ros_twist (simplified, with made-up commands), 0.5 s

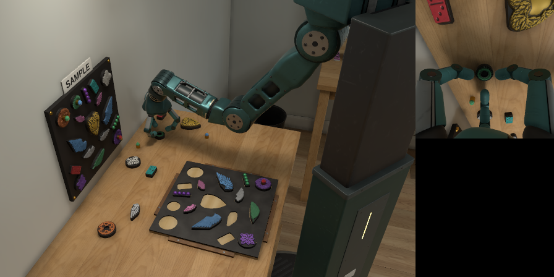R 544 227 26, 0 0 -100, -100 -1 0, 43, tips 0 -30 137, 25 15 137, -26 15 136. Base. Camera -556 720 906, 67 -42 -61, -54 -84 0

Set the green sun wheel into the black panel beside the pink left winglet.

twist: {linear: {x: 0.003, y: -0.001, z: -0.035}, angular: {x: 0.00, y: 0.00, z: 0.02}}
gripper: {position: 0.043}
thumb: {thumb_x: 0.000, thumb_y: 0.000, thumb_z: 0.000}
index: {index_x: 0.000, index_y: 0.000, index_z: 0.000}
middle: {middle_x: 0.000, middle_y: 0.000, middle_z: 0.000}
cmd_vel: {linear: {x: 0.000, y: 0.000}, angular: {z: 0.000}}
